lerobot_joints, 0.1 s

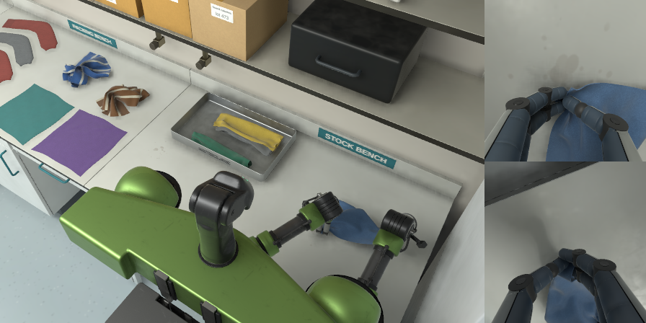R joints 0 17 96 -7 -70 -169, 637 -232 67, 6 0 -100, -98 19 -5, 0, tips 0 -4 144, 12 0 145, -12 4 147. L joints -28 21 82 -27 -72 -137, 604 0 15, 0 0 -100, 97 24 0, 0, tips 0 5 141, 12 -7 144, -12 -7 144. Torso joints 696. Base. Camera -272 -265 1437, 52 36 -77, 56 -83 -1
{"right_j1.pos": -0.2, "right_j2.pos": 16.6, "right_j3.pos": 96.4, "right_j4.pos": -7.4, "right_j5.pos": -70.4, "right_j6.pos": -168.8, "right_grip.pos": 0, "right_thumb_x.pos": 0.0, "right_thumb_y.pos": -3.9, "right_thumb_z.pos": 144.5, "right_index_x.pos": 11.5, "right_index_y.pos": 0.0, "right_index_z.pos": 145.0, "right_middle_x.pos": -11.5, "right_middle_y.pos": 4.0, "right_middle_z.pos": 146.6, "left_j1.pos": -27.7, "left_j2.pos": 20.9, "left_j3.pos": 81.8, "left_j4.pos": -26.7, "left_j5.pos": -72.3, "left_j6.pos": -137.2, "left_grip.pos": 0, "left_thumb_x.pos": 0.0, "left_thumb_y.pos": 5.3, "left_thumb_z.pos": 140.9, "left_index_x.pos": 11.5, "left_index_y.pos": -6.5, "left_index_z.pos": 144.0, "left_middle_x.pos": -11.5, "left_middle_y.pos": -6.5, "left_middle_z.pos": 143.9, "t1.pos": 695.6, "forward.pos": 0.0, "left.pos": 0.0, "turn_left.pos": 0.0}

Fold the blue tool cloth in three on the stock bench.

{"right_j1.pos": -0.2, "right_j2.pos": 16.5, "right_j3.pos": 96.5, "right_j4.pos": -7.4, "right_j5.pos": -70.4, "right_j6.pos": -168.9, "right_grip.pos": 0, "right_thumb_x.pos": 0.0, "right_thumb_y.pos": 15.3, "right_thumb_z.pos": 133.2, "right_index_x.pos": 11.5, "right_index_y.pos": -13.2, "right_index_z.pos": 137.5, "right_middle_x.pos": -11.5, "right_middle_y.pos": -13.1, "right_middle_z.pos": 137.6, "left_j1.pos": -27.7, "left_j2.pos": 21.2, "left_j3.pos": 83.0, "left_j4.pos": -26.8, "left_j5.pos": -73.9, "left_j6.pos": -137.5, "left_grip.pos": 0, "left_thumb_x.pos": 0.0, "left_thumb_y.pos": -5.5, "left_thumb_z.pos": 135.6, "left_index_x.pos": 11.5, "left_index_y.pos": 3.2, "left_index_z.pos": 139.8, "left_middle_x.pos": -11.5, "left_middle_y.pos": 3.3, "left_middle_z.pos": 139.7, "t1.pos": 695.5, "forward.pos": 0.1, "left.pos": 0.0, "turn_left.pos": 0.0}
